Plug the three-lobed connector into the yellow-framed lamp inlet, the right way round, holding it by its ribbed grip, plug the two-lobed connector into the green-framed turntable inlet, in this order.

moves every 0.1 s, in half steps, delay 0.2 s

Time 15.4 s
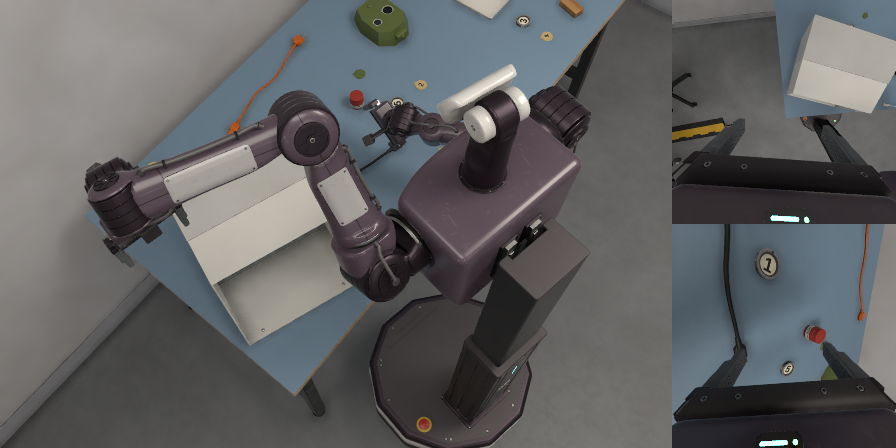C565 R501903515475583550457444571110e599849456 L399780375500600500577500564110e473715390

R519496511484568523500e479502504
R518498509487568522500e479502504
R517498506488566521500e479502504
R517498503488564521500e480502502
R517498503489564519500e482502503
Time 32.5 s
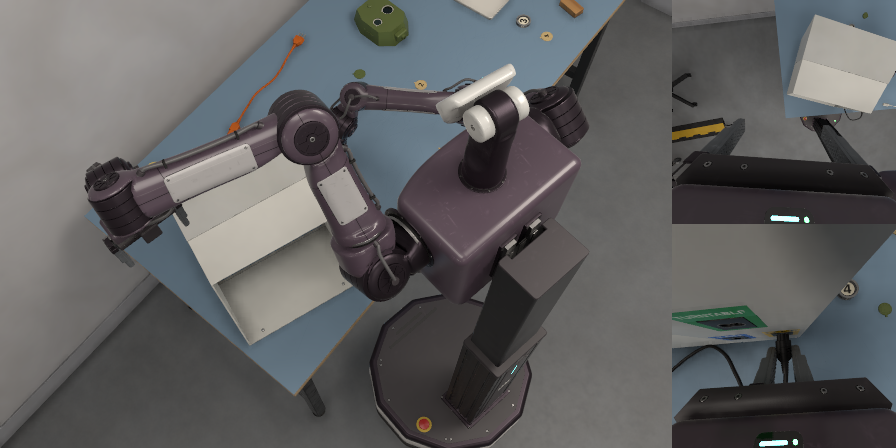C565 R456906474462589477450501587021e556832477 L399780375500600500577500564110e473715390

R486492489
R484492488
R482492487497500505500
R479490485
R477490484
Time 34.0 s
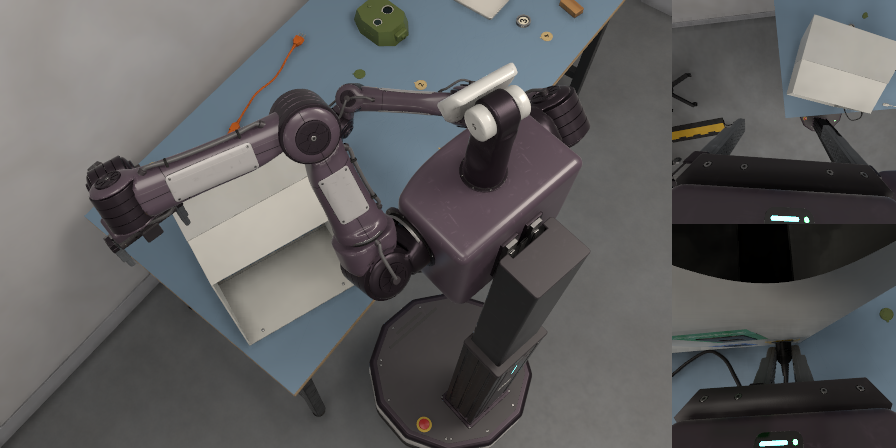C565 R454906473462589477450501587021e553831476 L399780375500600500577500564110e473715390

R507500500500500500500
R509500501501500498500
hold
hold
R510500503
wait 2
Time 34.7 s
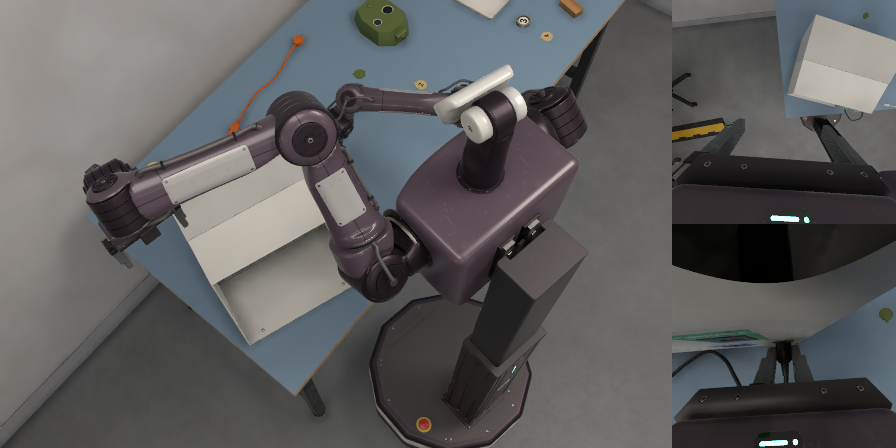C565 R454906473462589477450501587021e554831476 L398780375500600500577500564110e473715390

R504498500500500500500
hold
hold
hold
R503498499
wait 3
R503498499500500500529
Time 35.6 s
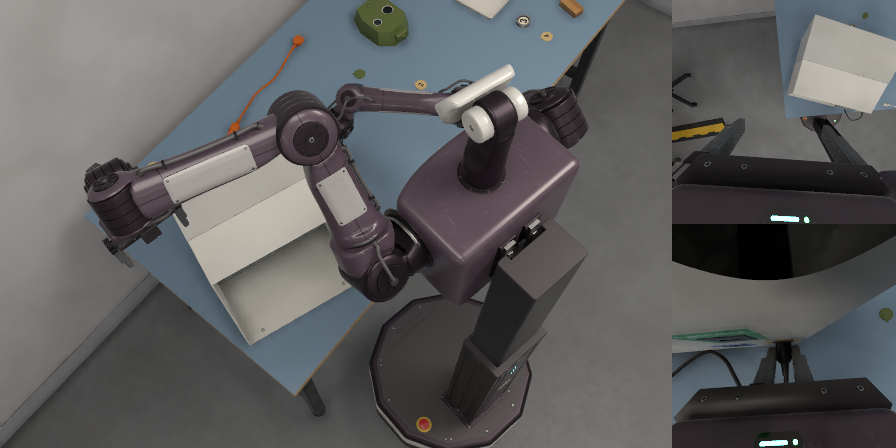C565 R454906473462589477450501587021e554831476 L398780375500600500577500564110e473715390

hold
hold
hold
hold
hold
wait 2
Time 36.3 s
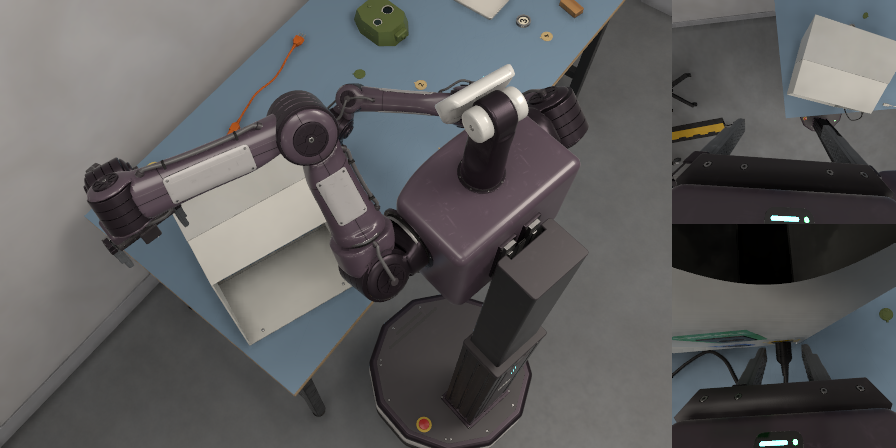C565 R454906473462589477450501587050e554831476 L398780375500600500577500564110e473715390

R523476509
R541452520
R551438528
R555432529
R562428533501500498500
R568432531e550470544
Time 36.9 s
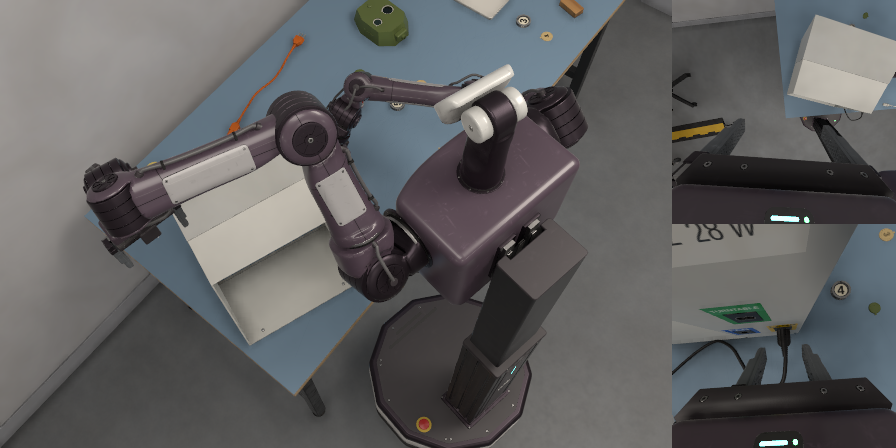C565 R462895477462589477450501587050e564831482 L399780375500600500577500564110e473715390

R579444524501498498500e569456553
R593462512e582452549
R602482498499496497500e590450540
R606498487500494496500e590452529
R605512481502494497500e587468510
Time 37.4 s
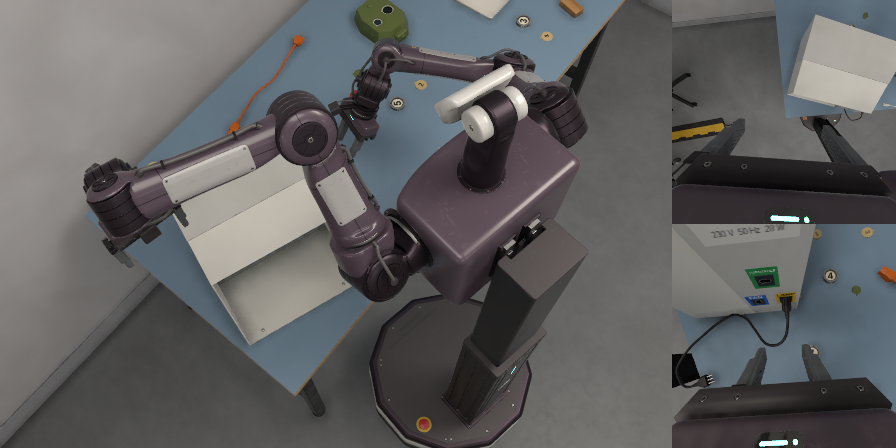C565 R483881484463590478450500586050e585820494 L398780375500600500577500564110e473715390

R601524476502494497500e584482497
R596534476502496497500
R592542478502496497500
R590548479502494497500
R587552480502496497500
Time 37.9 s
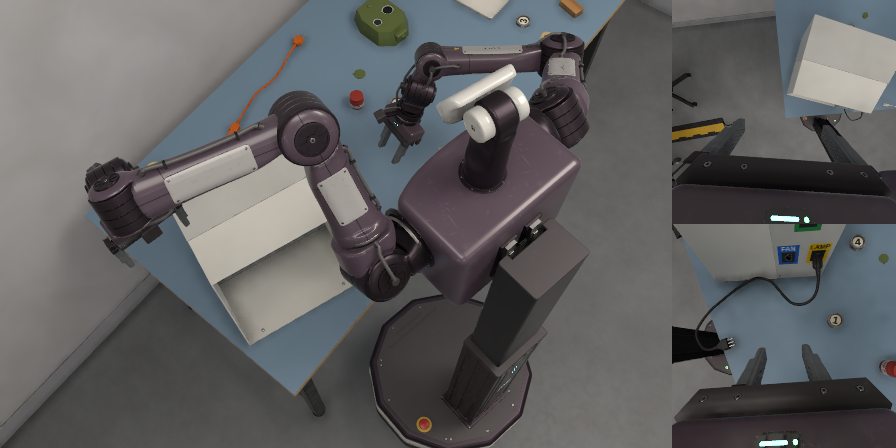C565 R511887478467592479446500584050e609814493 L399780375500600500577500564110e473715390

R586556482502496497500
R581558481501496498500
R574556482501496498500
R565548485502496497500
R554540488
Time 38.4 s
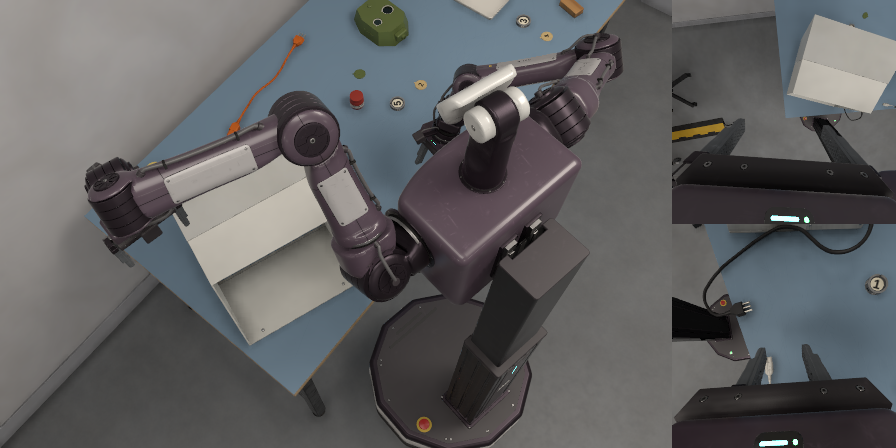C565 R534902473471593479442500582050e625809487 L399780375500600500577500564110e473715390

R541532490
R523518493
hold
R501498498
hold
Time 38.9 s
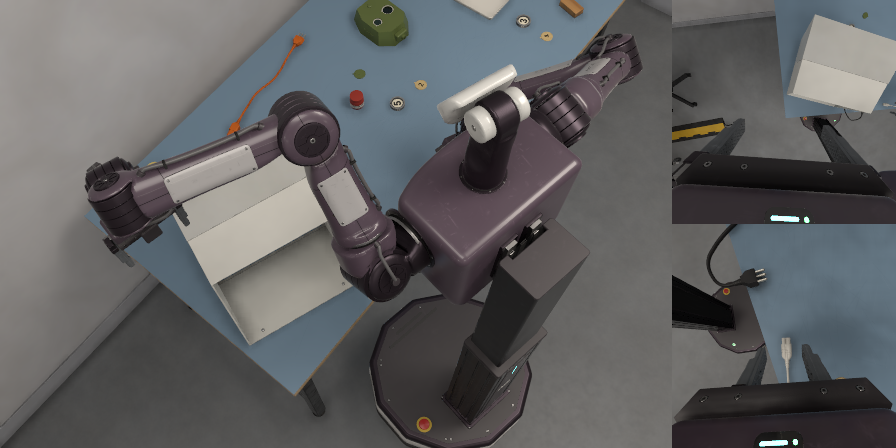C565 R545911471472594479441500581050e629807485 L399780375500600500577500564110e473715390

hold
hold
R499498497
R498498496
hold
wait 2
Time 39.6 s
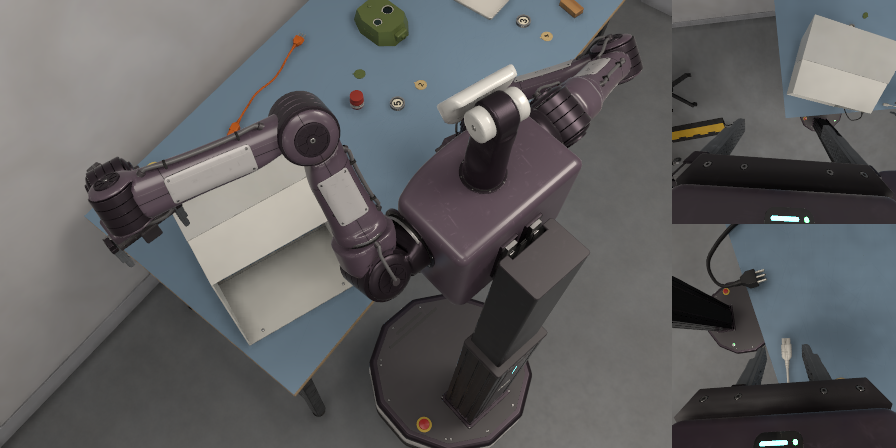C565 R545911471472594479441500581050e628807485 L399780375500600500577500564110e473715390

R503512502497502505500
R506528506493504512500
R509536508491504515500
R508538507493504515500
R505538503
R503534499499502502500
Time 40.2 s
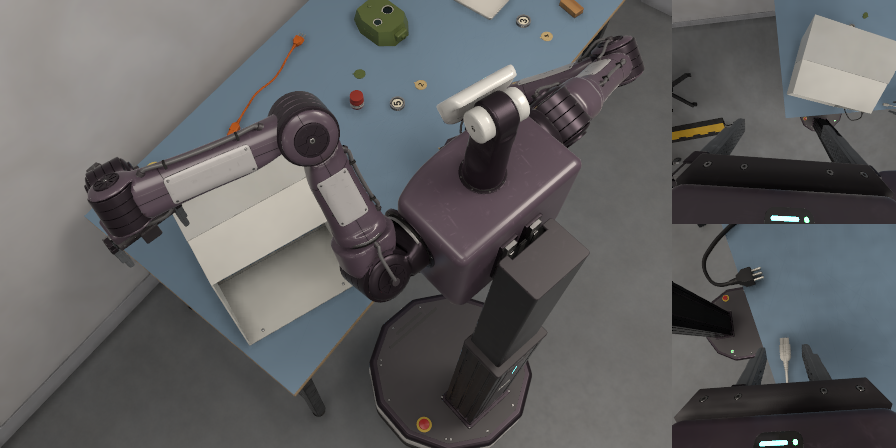C565 R546917472464590475443500582050e630808484 L399780375500600500577500564110e473715390

R499528497
R501520498500500500500
R501510498
hold
hold
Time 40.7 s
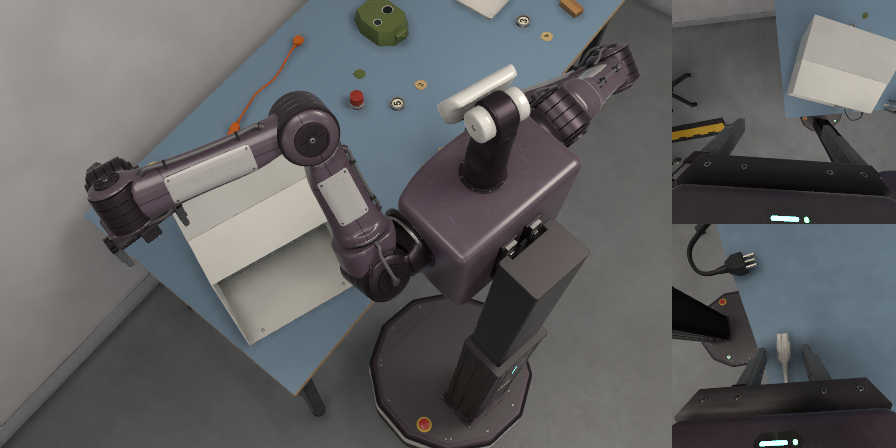C565 R546925473462589474444500583050e628812483 L399780375500600500577500564110e473715390

hold
hold
R501500498500500500460
R501500498500500500460
R501500498500500500460
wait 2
R501500498502500501464
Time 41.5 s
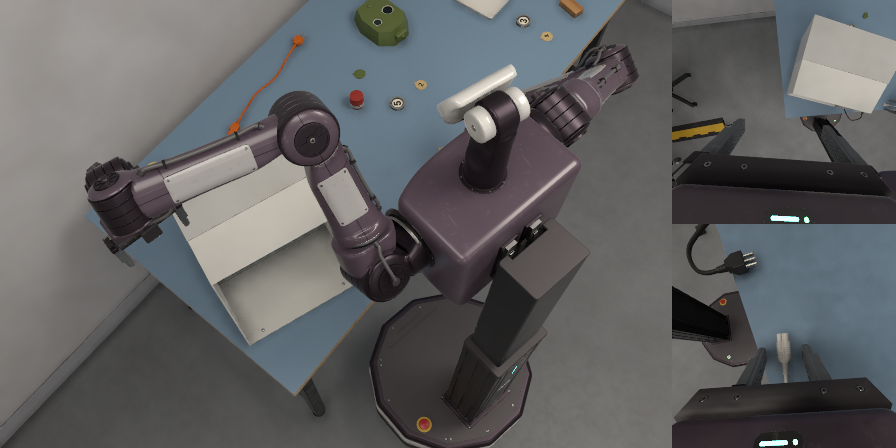C565 R546925473462589474444500583044e628812483 L399780375500600500577500564110e473715390

hold
R501500498500500500500
hold
hold
R503478502499500502500
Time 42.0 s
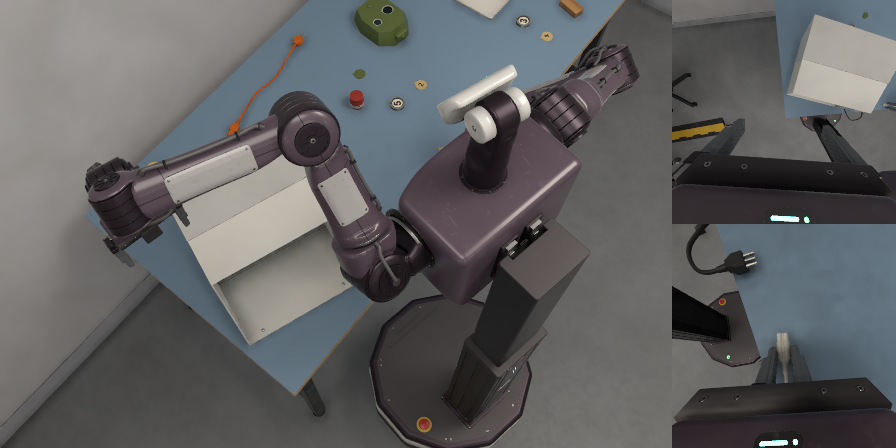C565 R546925472461589474444500583019e628812483 L399780375500600500577500564110e473715390

R506452506498500503500
R507432509496500507500
R509422512493500512500
R507426523489502519500
R508436530482502526500
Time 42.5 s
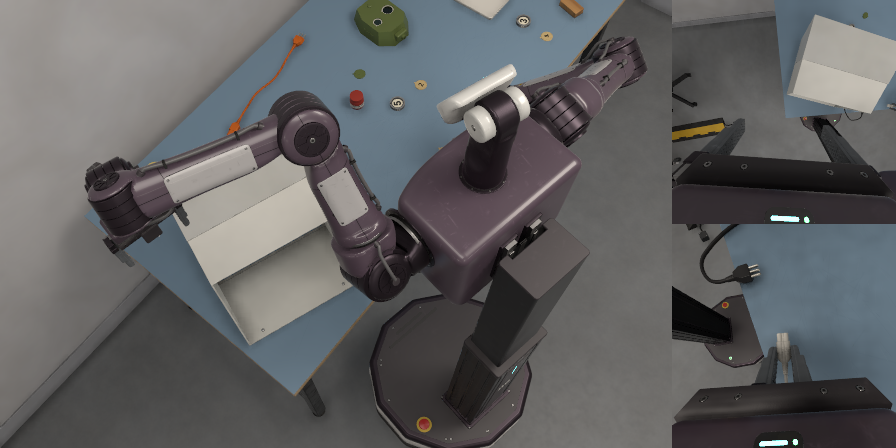C565 R547914474458586472444499583019e633802483 L399780375500600500577500564110e473715390

R509446536480502530500
R512448538480502530500
R518434544482502529500
R525418548484502527500
R529410548487502522500
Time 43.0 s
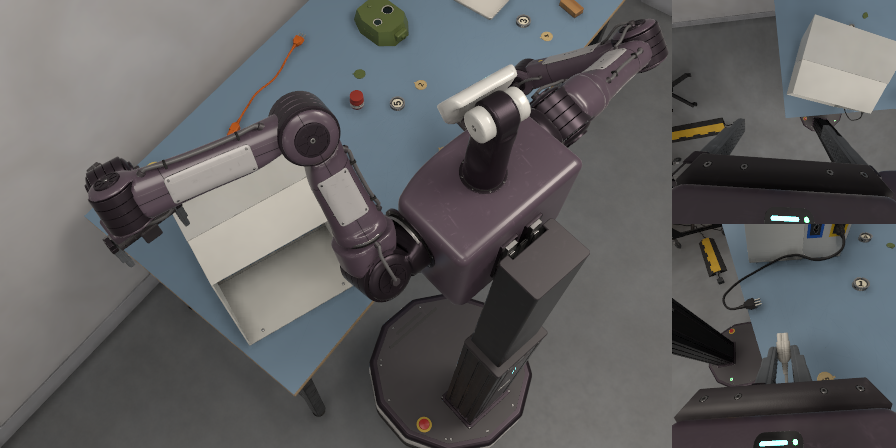C565 R550897484438568460446500584019e637791483 L399780375500600500577500564110e473715390

R532406545489502519500
R533406543491502515500
R533406543492500514500
R533406543493500512500
R533406543493500512500
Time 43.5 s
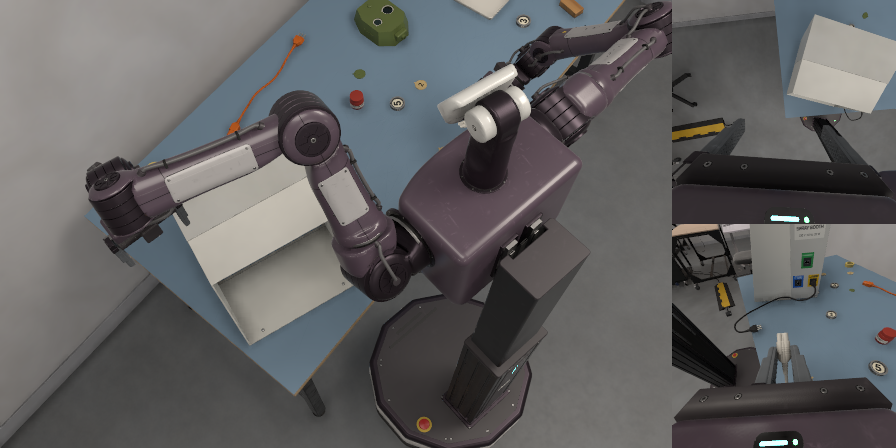C565 R558872498426551455447499585019e641776480 L399780375500600500577500564110e473715390

R531406542494502510500
R532404540494502510500
R533404538494500510500
R528404538494500510500
R518398532493500512500
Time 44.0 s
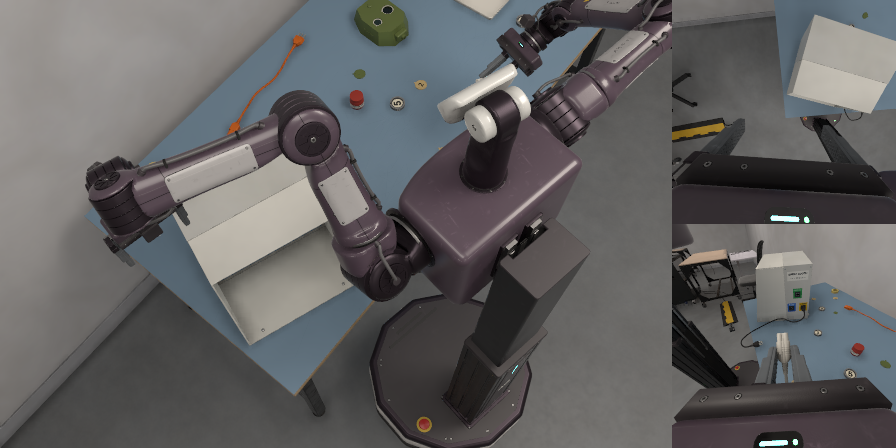C565 R568846510421540453448499586019e643765475 L399780375500600500577500564110e473715390

R505396522493500512500
R479400504494502510500
R453412481494502510500
R431436459495500509500
R418460446
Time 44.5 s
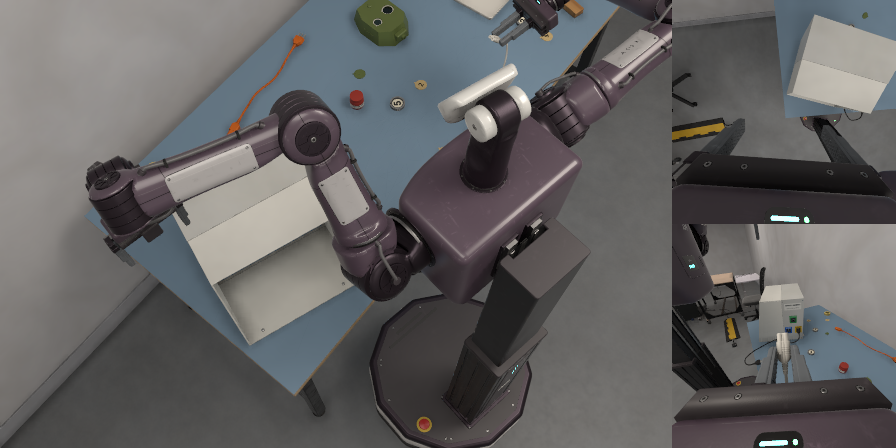C565 R568819516417529452449499586019e647763469 L399780375500600500577500564110e473715390

R412480440499500502500
R413492438
R413500436
R414506434
R415512435503502499500
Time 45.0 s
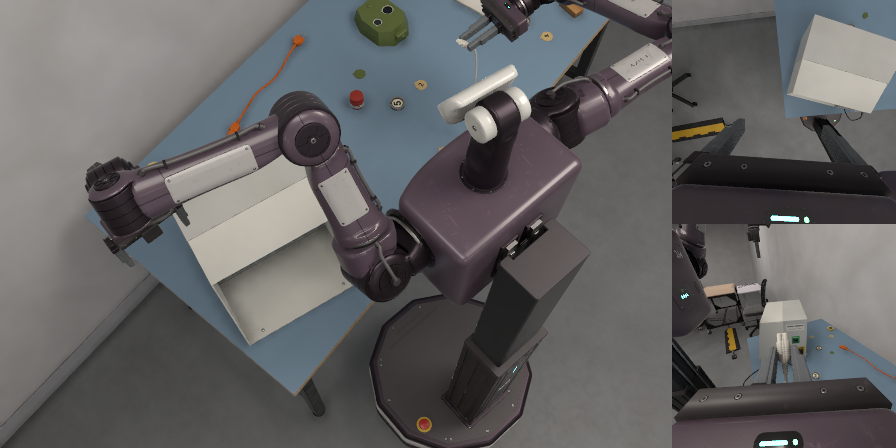C565 R545811501417525450449500586019e650772467 L399780375500600500577500564110e473715390

R418522439505502496500
R421538441504500493500
R430556449506500490500
R453582465509502485500
R472600481511502481500
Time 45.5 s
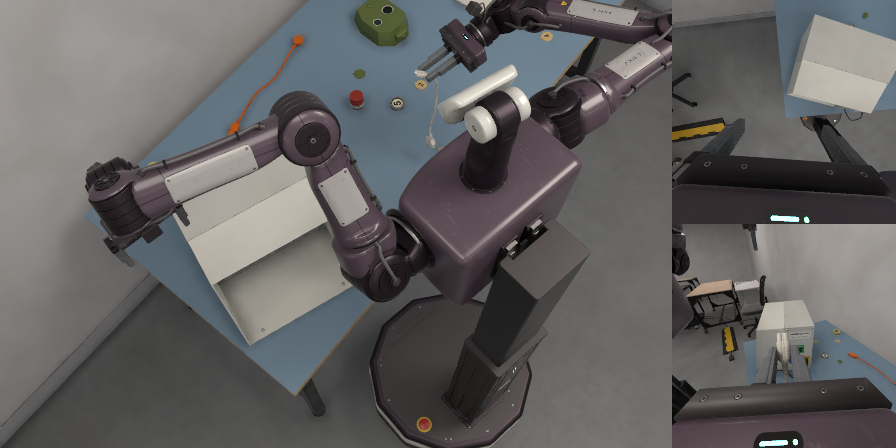C565 R522818485418530451449500586019e644777476 L399780375500600500577500564110e473715390

R474606489511502481500
R464598490511502481500
R440576487510502483500
R419556484510500487500e422550556
R412552484510500487500e409546555
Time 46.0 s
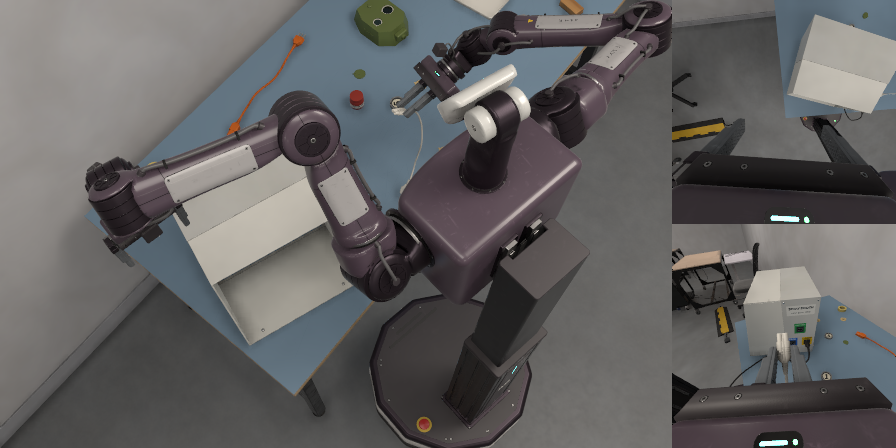C565 R511844480424547456450500586019e632787489 L399780375500600500577500564110e473715390

R415558486509502485500
R425568490511502481500
R434576493512500479500
R448574497512500479500
R459568499511500481500
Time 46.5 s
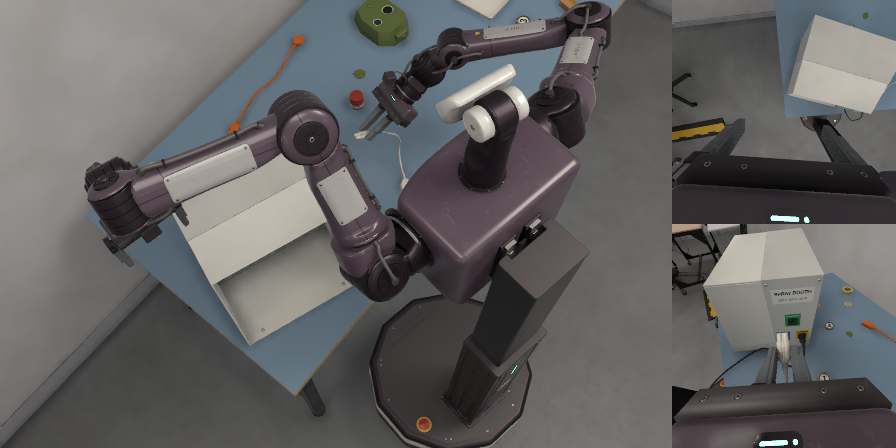C565 R488862477432562460449500586019e605800500 L398780375500600500577500564110e473715390

R469556500509502485500
R478542501509502489500
R491522499506500494500
hold
R503498499
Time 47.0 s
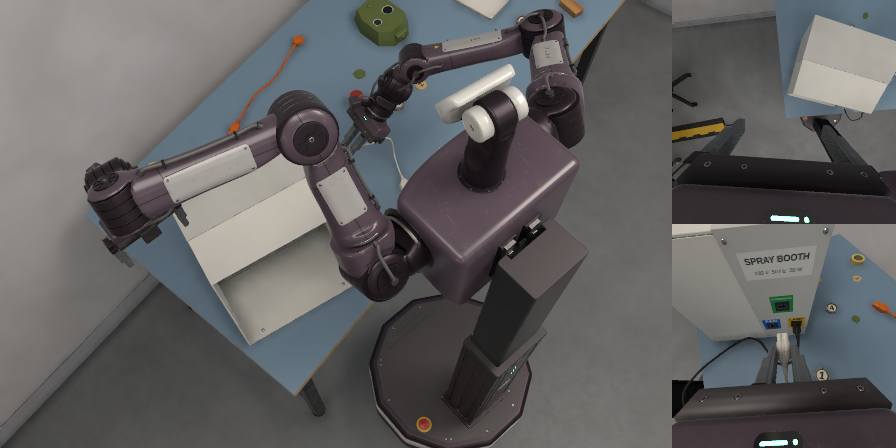C565 R477878477442575467449499586019e590805502 L398780375500600500577500564110e473715390

hold
hold
hold
hold
R502498501
hold
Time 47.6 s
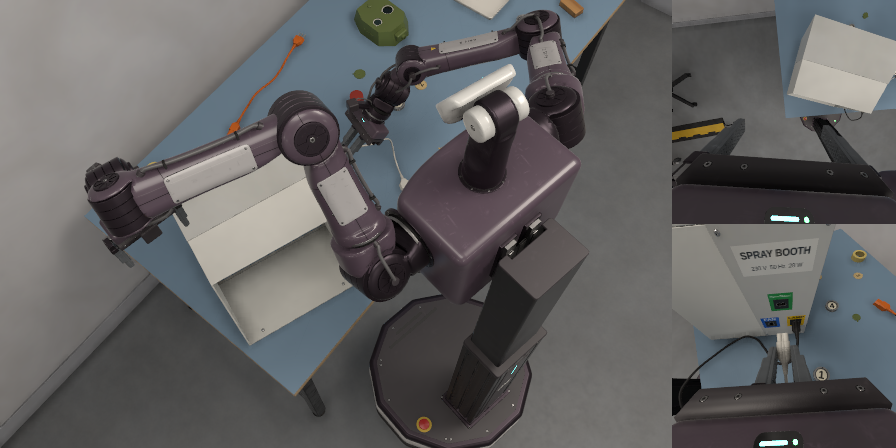C565 R477878477442575467449499586019e590805502 L399780375500600500577500564110e473715390

hold
hold
R490508489505502491500e467496504
R475518480511502486500
R462520475516502481500
